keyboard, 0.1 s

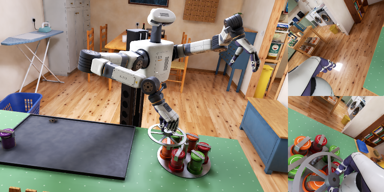R 153 531 806, -1 100 0, 86 1 -51, 15, tips 15 26 124, 15 68 125, 6 45 63, -10 43 56, -22 41 51. L 521 269 1040, 0 100 0, -75 0 66, 96, tips 15 12 123, 21 -106 124, 4 -106 125, -13 -107 122, -28 -104 102. Base. Camera 684, 4 42 91, 100 -9 0

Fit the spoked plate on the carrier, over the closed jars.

R> d9 r2 x15
